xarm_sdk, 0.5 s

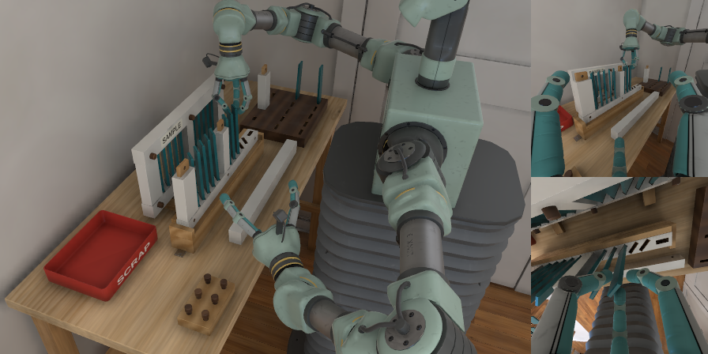R 503 -149 190, -8 12 -99, -78 -63 -1, 23, tips 0 -19 146, 17 10 147, -16 10 146. L 321 235 196, 56 -83 6, -74 -46 50, 142, tips 0 82 147, 71 -41 147, -71 -41 147. Base. Camera 124 945 847, 20 -76 -61, -96 -27 2
right.set_servo_cartesian([502.7, -149.2, 190.3, -179.2, 8.2, -51.2])
right.set_gripper_position(136)
right.move_thumb(0.0, -19.5, 146.5)
right.move_index(16.9, 10.0, 146.5)
right.move_middle(-16.2, 10.0, 146.3)
left.set_servo_cartesian([320.6, 235.4, 196.5, 83.2, -59.8, 39.7])
left.set_gripper_position(850)
left.move_thumb(0.0, 82.0, 146.6)
left.move_index(71.1, -41.0, 146.5)
left.move_middle(-71.1, -41.0, 146.5)
base.move(0.0, 0.0, 0.0)

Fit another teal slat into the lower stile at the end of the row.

right.set_servo_cartesian([488.3, -225.4, 216.8, -179.3, 8.1, -58.5])
right.set_gripper_position(148)
right.move_thumb(0.0, -20.1, 146.5)
right.move_index(18.0, 10.1, 146.6)
right.move_middle(-17.0, 10.0, 146.2)
left.set_servo_cartesian([320.6, 235.8, 196.4, 83.3, -59.8, 39.6])
base.move(0.0, 0.1, 0.0)
